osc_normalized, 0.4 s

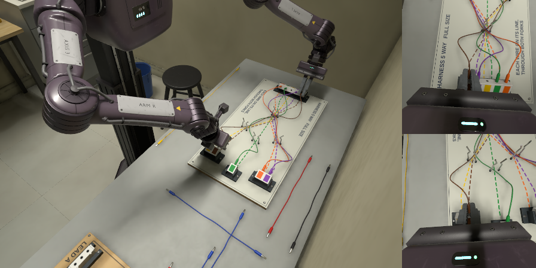R 435 -43 63, 1 51 -86, 100 0 1, 6. L 575 396 63, -1 -51 -86, -100 1 0, 6. Base. Camera 735 -578 772, -39 55 -74, 82 57 -1

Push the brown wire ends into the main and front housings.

[-0.001, -0.053, -0.024, 0.000, 0.004, -0.008, 1.00, -0.003, 0.043, -0.028, 0.000, 0.000, 0.000, 0.99, 0.000, 0.000, 0.000]
